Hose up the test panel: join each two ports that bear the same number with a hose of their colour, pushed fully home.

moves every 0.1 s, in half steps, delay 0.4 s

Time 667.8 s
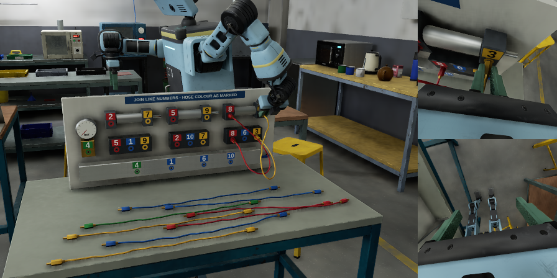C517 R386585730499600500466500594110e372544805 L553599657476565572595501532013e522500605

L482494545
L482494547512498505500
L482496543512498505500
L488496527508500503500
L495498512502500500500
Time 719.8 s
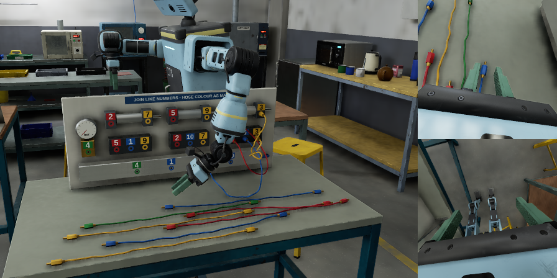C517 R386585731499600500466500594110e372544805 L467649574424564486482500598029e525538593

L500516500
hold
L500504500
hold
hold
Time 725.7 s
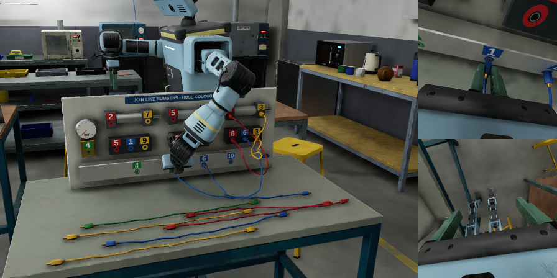C517 R386585730499600500466500594110e372544805 L462647626475563574595501531014e522551592

hold
hold
hold
L490496545516502503500
L490496547518502504500
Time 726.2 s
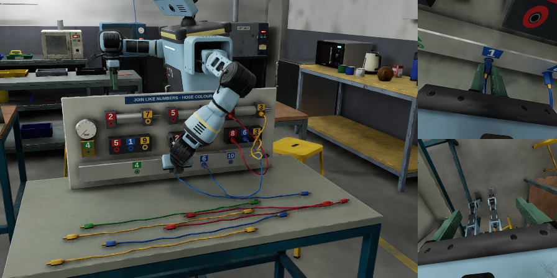C517 R386585730499600500466500594110e372544805 L462647626475562574595500532014e522551592

L490494547514498503500
L492494547508496501500
L490494547504500500500
L488494545504508500500
L488494543510510501500
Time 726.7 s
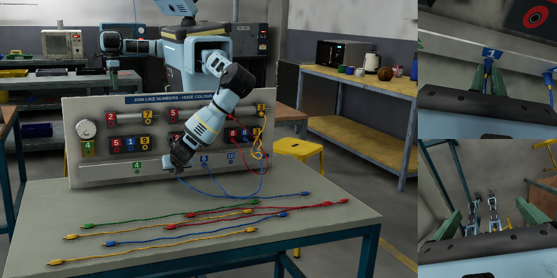C517 R386585730499600500466500594110e372544805 L462647626475561575595500532014e522552592

L490496543518510504500
L490496543516506505500
L492496542512500505500
L496496528506498503500
L499498510500498500500
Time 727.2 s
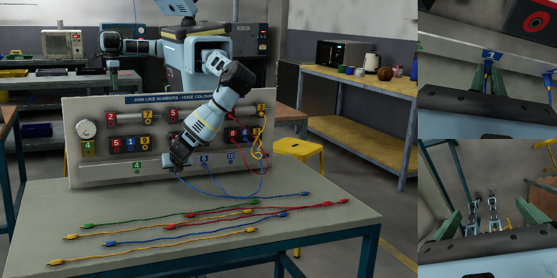C517 R386585730499600500466500594110e372544805 L462647627476564573595500531014e522551592

L500498502498500500500
L502500496498500500500
L502500496
hold
hold
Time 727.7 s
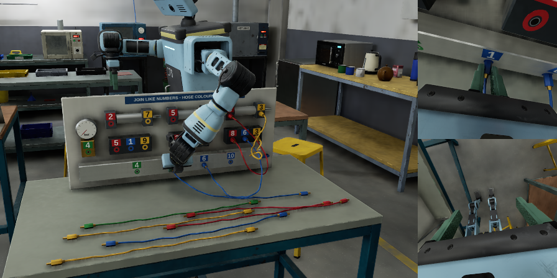C517 R386585731499600500466500594110e372544805 L462647627475563573595500531014e522551592

L503500494
L503500494498500500512
L502500498500500500500
L500500500
hold
L500496500
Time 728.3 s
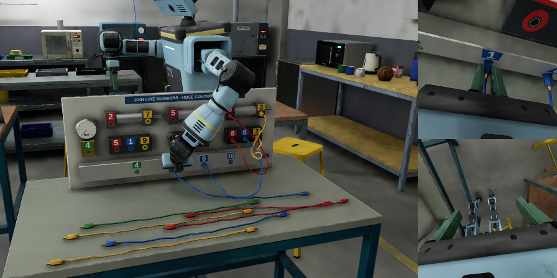C517 R385585731499600500466500594110e372544805 L462647627475564573595501532014e522550592

L505484484
L513474463500502500500
L522468434500508500500
L529470414500518500500
L536480409500528500500
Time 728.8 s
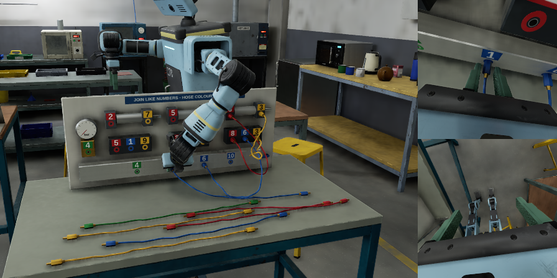C517 R385585731499600500466500594110e372544805 L462646627475564573595501532026e522550592

L543494417502534498500
L558502435502536498500
L572504456500538500500
L584504477500538500500
L595504492500538498500
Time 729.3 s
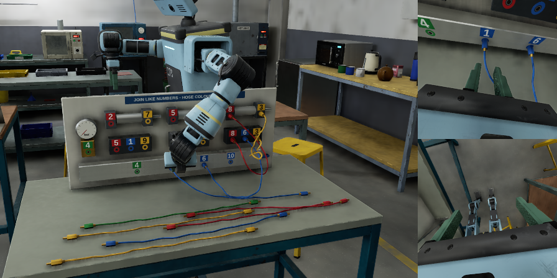C517 R386585731499600500466500594110e372544805 L470639606487564576599501516026e521546592

L602504503500538498500
L604504507500538500500
L604504507500538500500
L604504507500538500500
L604504507500538500500
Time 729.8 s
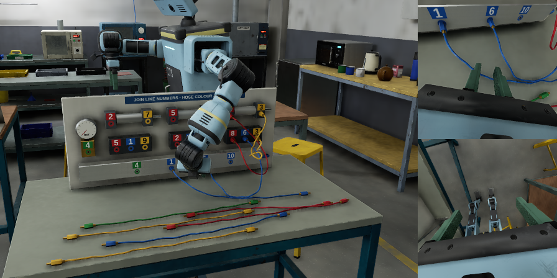C517 R386585731499600500466500594110e372544805 L492640598515564576598501481026e521549592

L604504507500538500500
L602504507500538500500
L602504507500538500503
L604504507500538500500
L604504507500538500500
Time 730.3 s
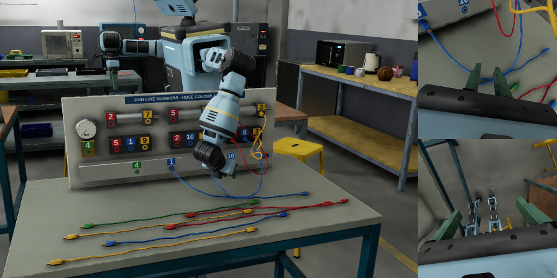C517 R386585731499600500466500594110e372544805 L521642600540564565585501447026e522540592

L602504507500536500500
L602504507500536500500
L602504507500538500500
L600504506500538500500
L588502505500532500500
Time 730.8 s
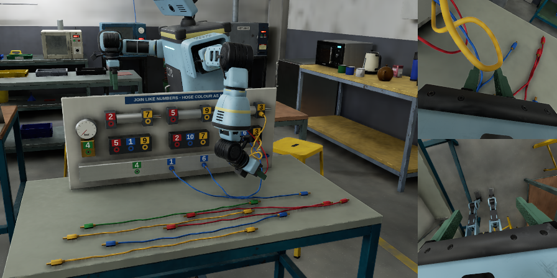C517 R386585731499600500466500594110e372544805 L550644602561564547561500420029e521533592

L574502504500526500500
L556502503500520500500
L540502503500516500500
L520502502
hold
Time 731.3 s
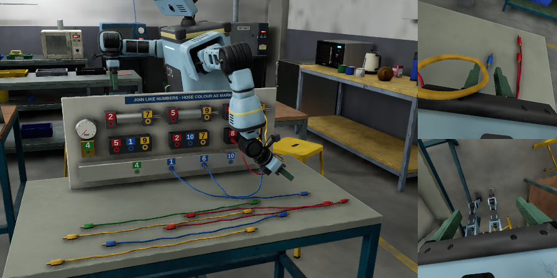C517 R386585731499600500466500594110e372544805 L576645603573564524531500405029e520534592

hold
hold
L508516503
L520534506
L530554507500502500500
L532566507
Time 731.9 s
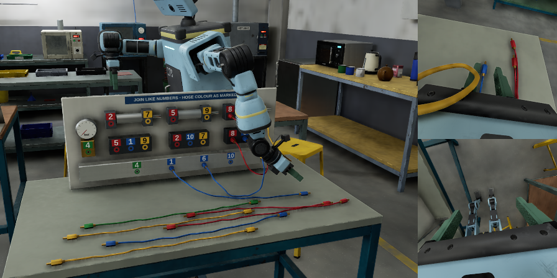C517 R386585731499600500466500594110e372544805 L583645604575564517523500403029e521536592

L522560506
L510544503
L502528500
L498516500
L498508500
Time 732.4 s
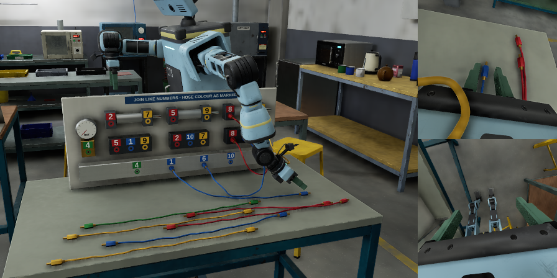C517 R386585731499600500466500594110e372544805 L589656605575564517522500402029e526547593

hold
hold
L498506500502500502471
hold
L498504502
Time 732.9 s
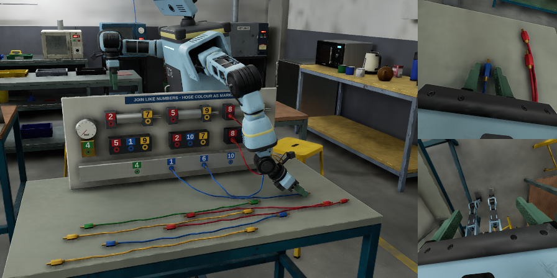C517 R385585731499600499466500594110e372544805 L590663606575564517522500402029e528554595

hold
L497504508
hold
hold
hold
L496482506
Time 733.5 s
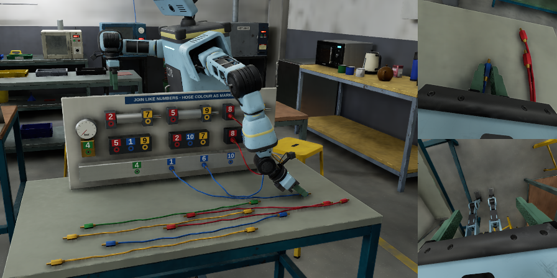C517 R386585731499600500466500594110e372544805 L590663604575564516521500402014e528553595

L492460503
L492448495
L493452493
L497470494
hold
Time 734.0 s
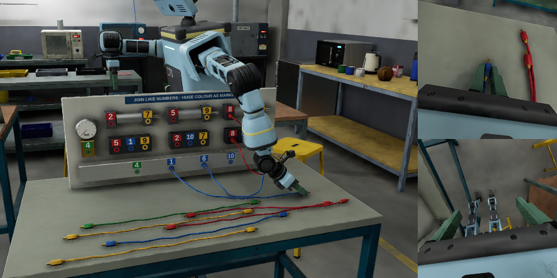C517 R386585731499600500466500594110e372544805 L590660605575564517522500402014e528552594

hold
hold
B501500500
B509501499
B523502498
B537503497
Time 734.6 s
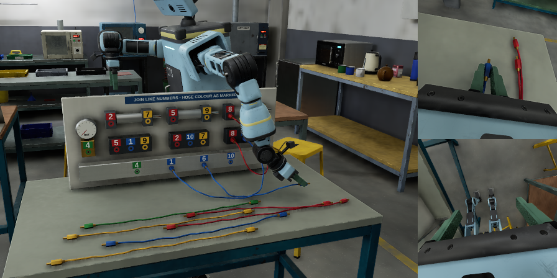C517 R386585731499600500466500594110e372544805 L589652604575564517522501402014e524543593

B548503496
B554504496
B554504496
B547503496
B536503497
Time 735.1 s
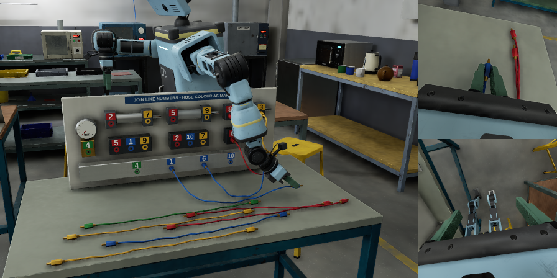C517 R375585727499600499466500594110e364544802 L577652599575564517521501402014e515543589

B521502499
hold
hold
hold
hold
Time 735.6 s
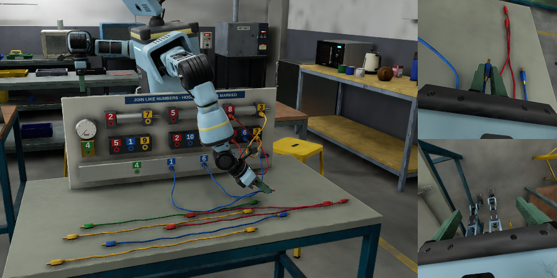C517 R351585717500600500468500595110e341544792 L551652587575564516520501402014e489543577

hold
hold
hold
hold
hold
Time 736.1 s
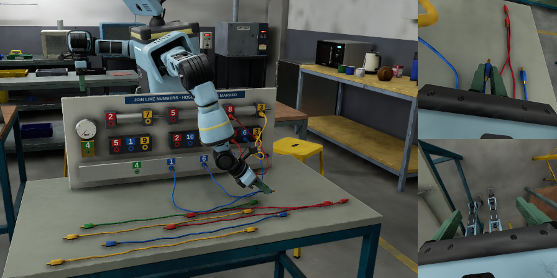C517 R352585718499600500468500595110e340544792 L552652587575564516520501402014e488543577

hold
hold
hold
hold
L480496502500492500500
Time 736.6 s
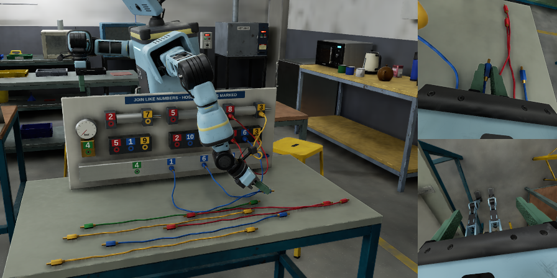C517 R351585717499600500468500595110e339544792 L552652587575564516520501402014e487543577

L457490504500482500500
L435482505500474500500
L417480509500466500500
L409478508500462498500
L409478508500462498500
L409478510500464500500
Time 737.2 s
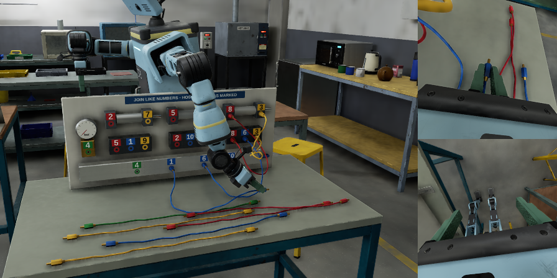C517 R351585717499600500468500595110e339544792 L546650588573564522529501404014e486541576

L409478510500464500500
L409478508500462500500
L409478506498462500500
L409480508500462500500
L407478510500462500500
